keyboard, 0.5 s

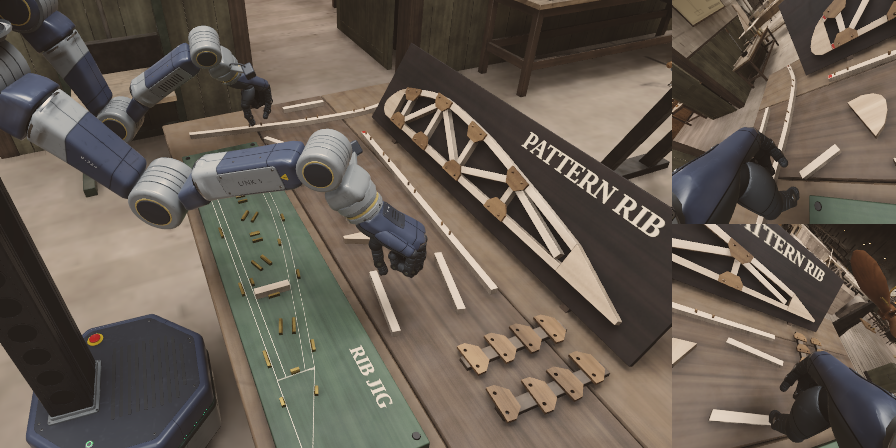R 88 573 599, -2 100 0, 99 2 -14, 16, tips 15 25 125, 15 69 125, 7 44 74, -10 40 66, -22 38 59. L -209 581 1169, 0 100 0, -63 0 -78, 17, tips 15 -24 124, 16 -69 125, 6 -44 74, -10 -40 66, -22 -39 60. Base. Camera 659, -1 62 78, 100 2 0

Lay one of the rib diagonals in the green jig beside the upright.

R> d35 r1 s1 q10 L> x1
